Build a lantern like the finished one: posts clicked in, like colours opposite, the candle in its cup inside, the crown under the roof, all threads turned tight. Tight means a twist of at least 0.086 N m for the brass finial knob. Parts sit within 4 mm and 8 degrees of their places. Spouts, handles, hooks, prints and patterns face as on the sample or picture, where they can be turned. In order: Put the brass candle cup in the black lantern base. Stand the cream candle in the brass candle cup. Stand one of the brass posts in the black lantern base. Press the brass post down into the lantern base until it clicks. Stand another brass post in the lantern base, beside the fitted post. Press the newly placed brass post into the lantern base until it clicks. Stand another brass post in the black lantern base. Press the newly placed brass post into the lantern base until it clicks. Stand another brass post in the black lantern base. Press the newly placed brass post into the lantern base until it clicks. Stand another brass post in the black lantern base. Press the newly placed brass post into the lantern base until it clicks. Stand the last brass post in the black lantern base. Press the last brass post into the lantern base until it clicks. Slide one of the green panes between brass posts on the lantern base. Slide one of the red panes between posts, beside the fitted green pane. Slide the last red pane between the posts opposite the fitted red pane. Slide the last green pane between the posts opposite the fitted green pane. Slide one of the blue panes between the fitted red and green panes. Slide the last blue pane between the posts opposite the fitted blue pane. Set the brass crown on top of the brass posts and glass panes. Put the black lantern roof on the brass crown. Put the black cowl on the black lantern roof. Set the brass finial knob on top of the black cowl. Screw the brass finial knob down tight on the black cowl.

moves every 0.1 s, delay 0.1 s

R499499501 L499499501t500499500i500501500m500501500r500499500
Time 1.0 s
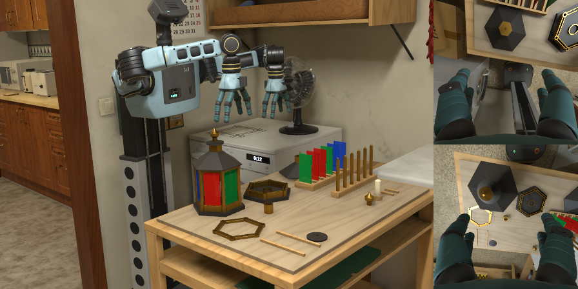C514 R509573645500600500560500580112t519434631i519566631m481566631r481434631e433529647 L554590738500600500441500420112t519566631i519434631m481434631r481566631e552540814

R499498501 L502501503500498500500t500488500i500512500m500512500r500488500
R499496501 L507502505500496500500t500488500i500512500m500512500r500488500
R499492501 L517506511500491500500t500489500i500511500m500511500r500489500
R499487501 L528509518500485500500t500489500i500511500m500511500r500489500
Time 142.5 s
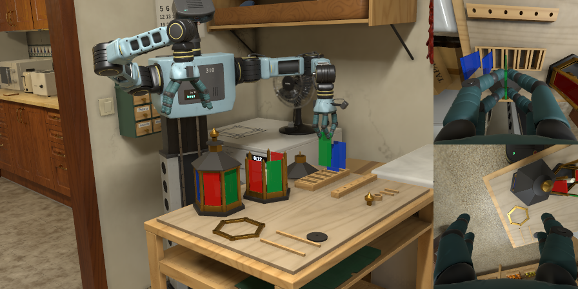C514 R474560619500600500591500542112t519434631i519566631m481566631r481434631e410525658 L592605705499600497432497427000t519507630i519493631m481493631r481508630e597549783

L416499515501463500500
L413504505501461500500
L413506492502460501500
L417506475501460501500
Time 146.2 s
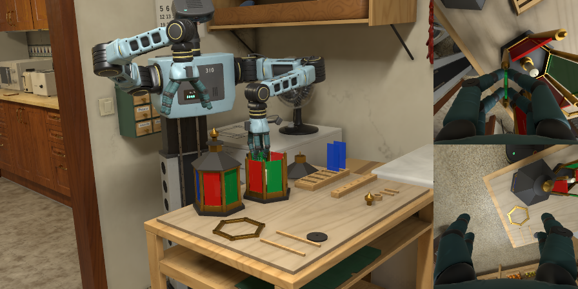C514 R473560619500600500591500542112t519434631i519566631m481566631r481434631e410525657 L531617684499600500528501404000t519507630i519493631m481493631r481508630e588550733

hold
L501500501
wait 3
Lt500493497i500511495m500512495r500489495
Lt500499499i500502499m500502499r500498499
Lt500502500i500498500m500498500r500502500
Lt500504500i500496500m500496500r500504500
Lt500508500i500492500m500491500r500508500
Lt500508500i500492500m500491500r500508500
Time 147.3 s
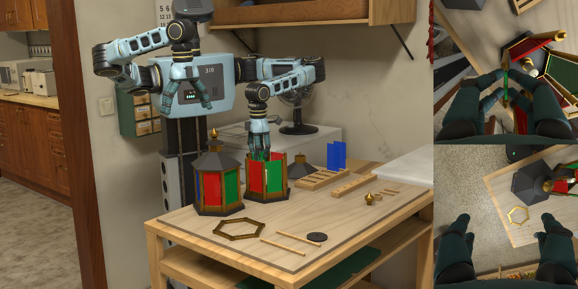C514 R473560619500600500591500542112t519434631i519566631m481566631r481434631e410525657 L531617684499600500528501404007t519512631i519488631m481489631r481512631e588550733

Lm500494500r500505500
hold
Li500499500
L500499501
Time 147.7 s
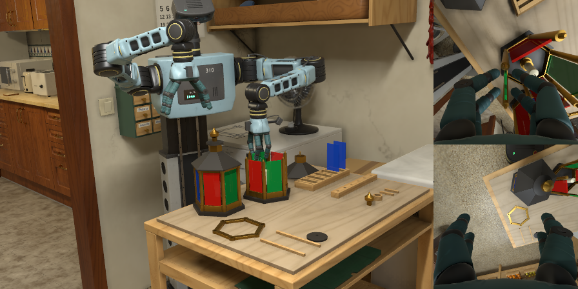C514 R474560619500600500591500542112t519434631i519566631m481566631r481434631e410525657 L531617684499600500528501404019t519517631i519483631m481483631r481517631e589550733

L500495501
L500488502
L505477504500503500500
L518464508500508500500
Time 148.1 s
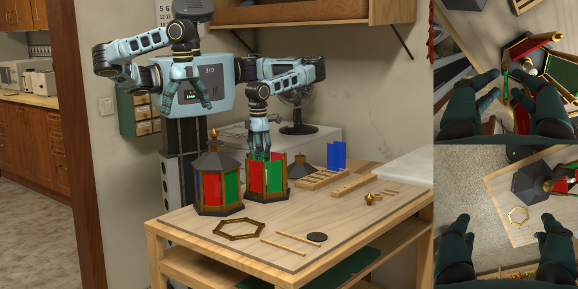C514 R474560619500600500591500542112t519434631i519566631m481566631r481434631e410525657 L531615684499600500528501404019t519518631i519483631m481483631r481517631e589549734

L535460513500515500500e517483533
L554470520499523500500e522489550
L569485526499529500500e524496565
L577498529499533500500
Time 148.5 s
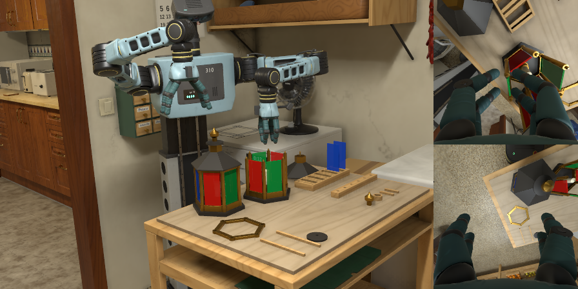C514 R473560619500600500591500542112t519434631i519566631m481566631r481434631e410525657 L546603690499600499506499400019t519518631i519483631m481483631r481517631e595544749

L580503530500534499500
L581506530499535499500
L581506530499535499500
L581506530499535499500
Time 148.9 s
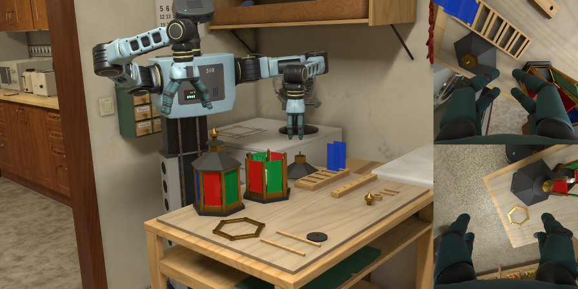C514 R474560619500600500591500542112t519434631i519566631m481566631r481434631e410525657 L569605699498600498472498404019t519518631i519483631m481483631r481517631e599547768

L579507530500534499500
L575509529500532499500
L563512525500528499500
L543516517499519499500
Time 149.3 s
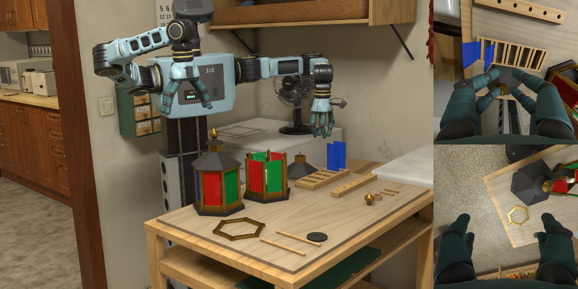C514 R474560619500600500591500542112t519434631i519566631m481566631r481434631e410525657 L597608710497600498435497424019t519518631i519483631m481483631r481517631e596550787

L523517509499511499500
L509513505
L502506502
hold
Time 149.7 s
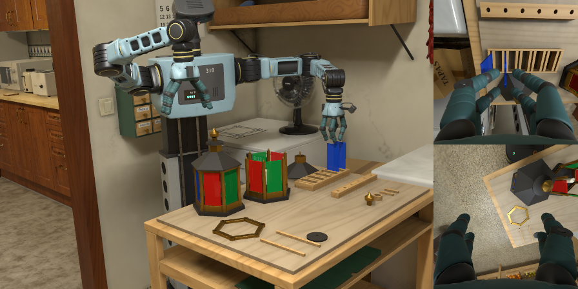C514 R474560619500600500591500542112t519434631i519566631m481566631r481434631e410525657 L603612712497600498428496430019t519518631i519483631m481483631r481517631e596550789

hold
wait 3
L498499500
hold
hold
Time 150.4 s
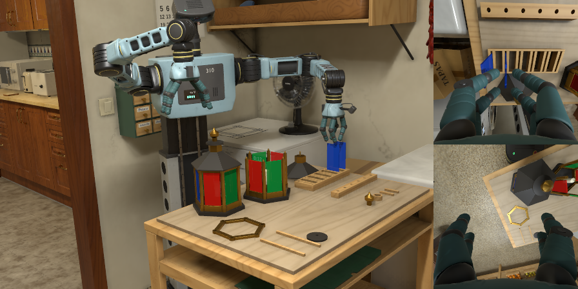C514 R474560619500600500591500542112t519434631i519566631m481566631r481434631e410525657 L603612712498600498428497430019t519518631i519483631m481483631r481517631e596551790

hold
L499508500501500500500t500498500i500503500m500504499r500497500
L499517500501500499500t500496500i500505500m500506499r500496500
L499521500m500505500r500496500
L499518501t500496500i500505500m500504500r500496500
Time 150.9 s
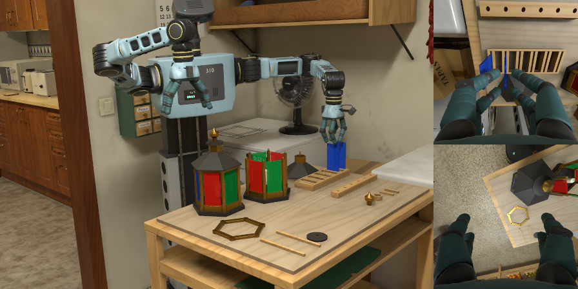C514 R474560619500600500591500542112t519434631i519566631m481566631r481434631e410525657 L603616712498600499428498430013t519515631i519486631m481486631r481514631e596551788

L499512501t500496500i500505500m500504500r500496500
L499507501t500496500i500505500m500505500r500496500
Lt500496500i500505500r500496500
Lt500496500i500505500m500504500r500496500
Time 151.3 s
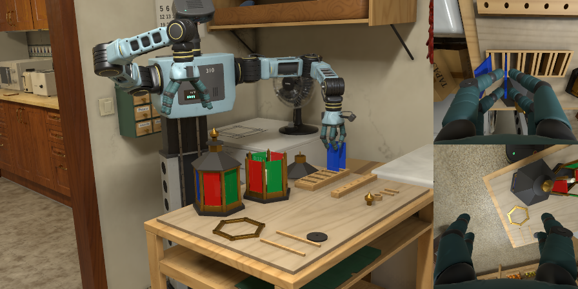C514 R474560619500600500591500542112t519434631i519566631m481566631r481434631e410525657 L603620712499600499428498430004t519511631i519490631m481490631r481511631e596551788

Lt500501500i500501500m500501500r500499500
Lt500496498i500508496m500508496r500493496
Lt500491495i500515492m500515492r500486492
L499498501t500488494i500518490m500518490r500481490
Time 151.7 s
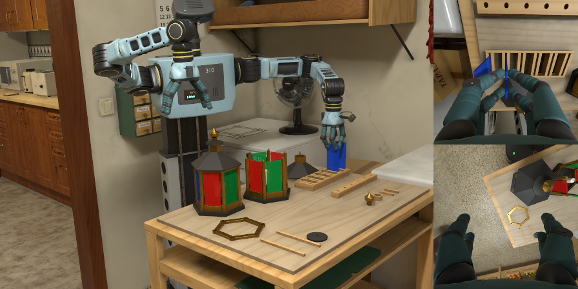C514 R474560619500600500591500542112t519434631i519566631m481566631r481434631e410525657 L603620712499600499428498430000t519509631i519493631m481493631r481509631e596551788

L499491501r500482491
L499480501
L499460500
L497442499
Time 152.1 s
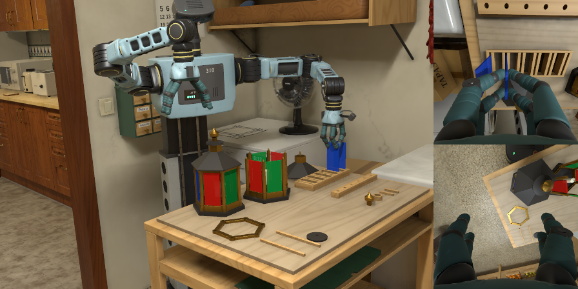C514 R474560619500600500591500542112t519434631i519566631m481566631r481434631e410525657 L603618712498600499428498430000t519508630i519494630m481493630r481508630e596551788

L485434495500504500500
L470437489500509500500
L450450481501516500500e505487472
L435463474501521500500e506486462
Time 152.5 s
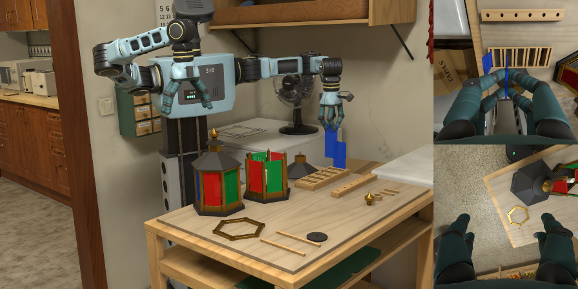C514 R474560619500600500591500542112t519434631i519566631m481566631r481434631e410525657 L600599710499600498426498433000t519508630i519494630m481493630r481508630e596549788

L426472470501524500500e505483452
L422476469501525500500e502483444
L421477469501525500500e497479438
L421478469500525500500
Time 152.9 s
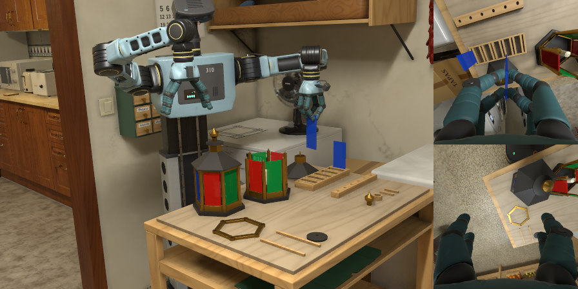C514 R474560619500600500591500542112t519434631i519566631m481566631r481434631e410525657 L578588700499600499411499454000t519508630i519494630m481493630r481508630e598544774

L421478469500525500500
L421478469500525500500
L420477469500526500500
L420478469500526501500
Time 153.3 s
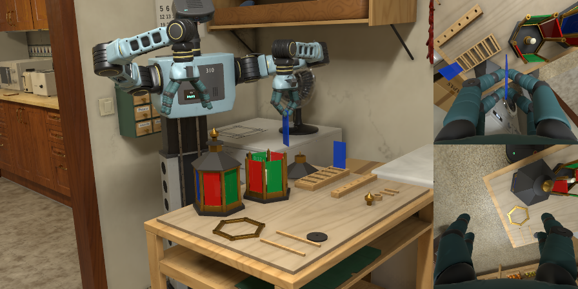C514 R474560619500600500591500542112t519434631i519566631m481566631r481434631e410525657 L553580689500600501402500481000t519508630i519494630m481493630r481508630e595537751

L420478470499526501500e455480436
L424484471499524501500
L439506478499519500500
L458533485499513501500
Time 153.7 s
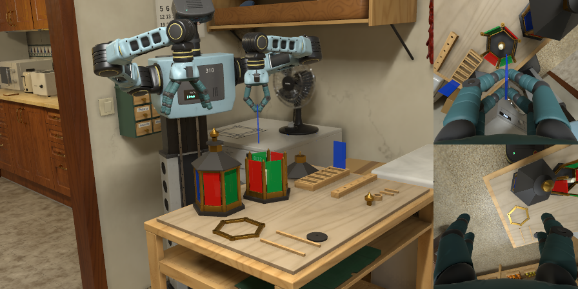C514 R473560619500600500591500542112t519434631i519566631m481566631r481434631e410525657 L525573676501600501401501513000t519508630i519494630m481493630r481508630e579530725

L478556493499507501500
L491567498
L498571501
L500569502
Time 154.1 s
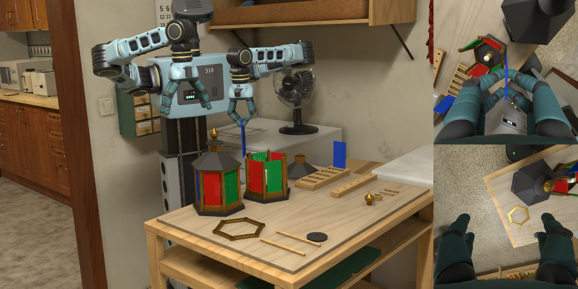C514 R473560619500600500591500542112t519434631i519566631m481566631r481434631e410525657 L517590673501600501402501521000t519508630i519494630m481493630r481508630e577538720

L500557502
L499541502
L499523502
hold
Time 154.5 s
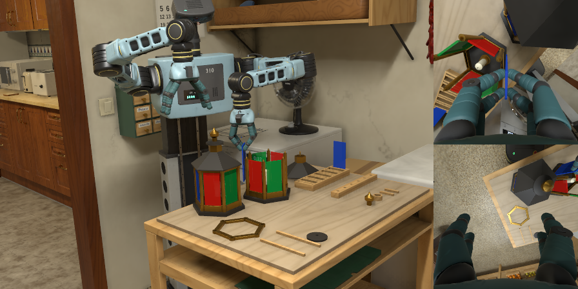C514 R473560619500600500591500542112t519434631i519566631m481566631r481434631e410525658 L517608673500600500402500521000t519508630i519494630m481493630r481508630e577546719

L500503502
hold
hold
hold
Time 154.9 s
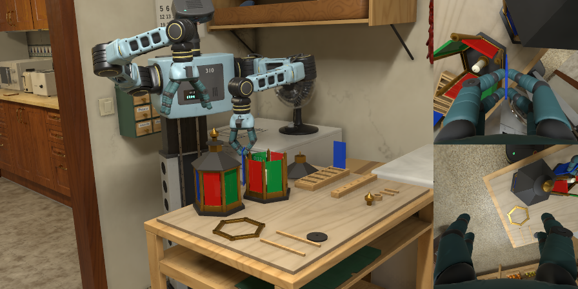C514 R473560619500600500591500542112t519434631i519566631m481566631r481434631e410525657 L517610673500600500402500521000t519508630i519494630m481493630r481508630e577546719

hold
hold
L501500502
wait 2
L501499501
Le500496500
hold
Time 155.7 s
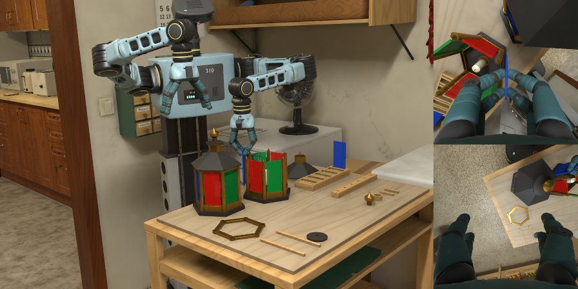C514 R473560619500600500591500542112t519434631i519566631m481566631r481434631e410525657 L517610673500600500402500521000t519508630i519494630m481493630r481508630e577546720

hold
L501500501
L503500501
L506501501
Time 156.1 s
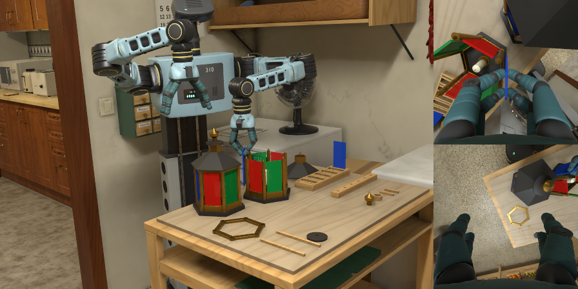C514 R473560619500600500591500542112t519434631i519566631m481566631r481434631e410525657 L517610673500600500402500521000t519508630i519494630m481493630r481508630e577545720

L507501501500500499500
L507501501
L507501500
L506501500
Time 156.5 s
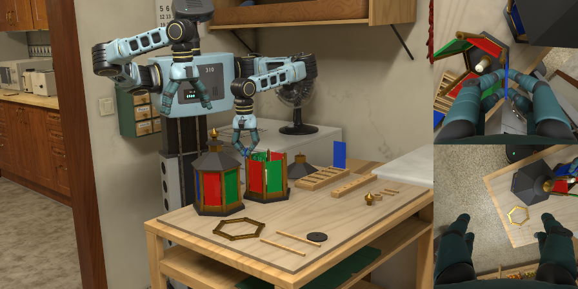C514 R473560619500600500591500542112t519434631i519566631m481566631r481434631e410525657 L520611673501600500402501521000t519508630i519494630m481493630r481508630e578545721

L504502501
L502503501
L500505502
L500506501
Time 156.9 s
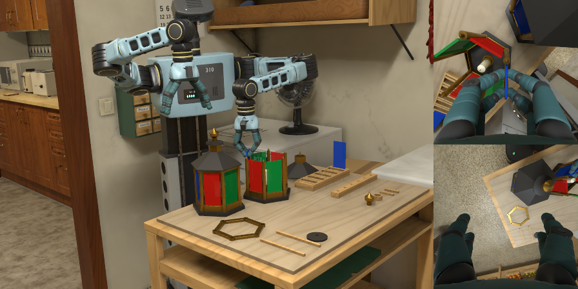C514 R473560619500600500591500542112t519434631i519566631m481566631r481434631e410525657 L521612673501600500402501521000t519508630i519494630m481493630r481508630e579546721

L500507501
L500507501
L500507502
L500506502
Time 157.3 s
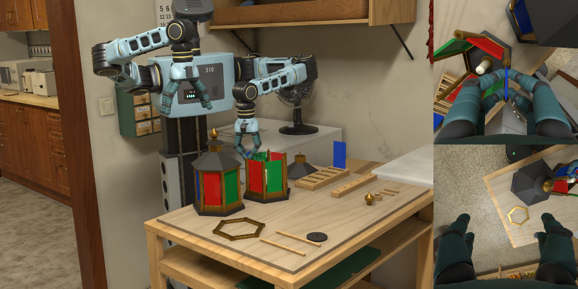C514 R473560619500600500591500542112t519434631i519566631m481566631r481434631e410525657 L521615673501600500402501521000t519508630i519494630m481493630r481508630e578547721

L500506501
L500506501
L500505501
L500504501
